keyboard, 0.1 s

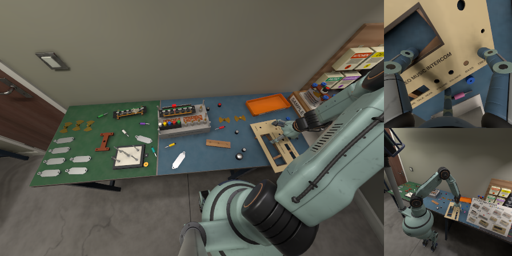R 520 688 351, 0 98 21, 74 -14 65, 124, tips 0 -70 146, 61 35 147, -61 35 147. Base. Head -5 60. Camera 713, 0 87 50, 100 0 0

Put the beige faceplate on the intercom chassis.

> x10
